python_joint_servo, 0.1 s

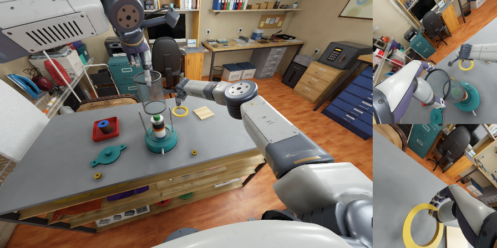R joints 89 12 -115 40 84 -42 42, 797 -151 55, 0 0 -100, 100 -4 0, 8, tips 15 34 125, 23 57 126, 7 57 126, -9 40 59, -21 39 54. L joints 118 18 -90 88 80 -85 69, 584 -4 371, 2 0 -100, -100 4 -2, 93, tips 15 6 124, 24 -102 125, 6 -102 126, -10 -43 56, -22 -42 51. Torso joints 673. Base. Camera 129 -21 567, 68 -18 -71, -26 -97 0
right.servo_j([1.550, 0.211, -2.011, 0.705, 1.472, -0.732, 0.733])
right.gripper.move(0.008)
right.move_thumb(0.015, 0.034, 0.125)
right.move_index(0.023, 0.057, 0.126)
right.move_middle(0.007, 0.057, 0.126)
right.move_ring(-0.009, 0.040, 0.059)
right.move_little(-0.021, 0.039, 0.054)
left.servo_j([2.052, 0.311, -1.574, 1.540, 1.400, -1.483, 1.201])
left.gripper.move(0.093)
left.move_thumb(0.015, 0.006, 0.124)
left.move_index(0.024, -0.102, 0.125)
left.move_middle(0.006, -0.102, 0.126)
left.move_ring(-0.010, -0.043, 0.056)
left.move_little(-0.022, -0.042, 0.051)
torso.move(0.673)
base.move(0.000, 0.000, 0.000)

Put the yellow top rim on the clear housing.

right.servo_j([1.596, 0.232, -1.990, 0.747, 1.474, -0.778, 0.729])
right.gripper.move(0.000)
right.move_thumb(0.017, 0.049, 0.120)
right.move_index(0.022, 0.051, 0.124)
right.move_middle(0.006, 0.049, 0.123)
right.move_ring(-0.009, 0.041, 0.057)
right.move_little(-0.021, 0.039, 0.052)
left.gripper.move(0.078)
left.move_thumb(0.016, -0.010, 0.127)
left.move_index(0.023, -0.093, 0.127)
left.move_middle(0.006, -0.095, 0.126)
left.move_ring(-0.010, -0.044, 0.056)
left.move_little(-0.021, -0.042, 0.051)
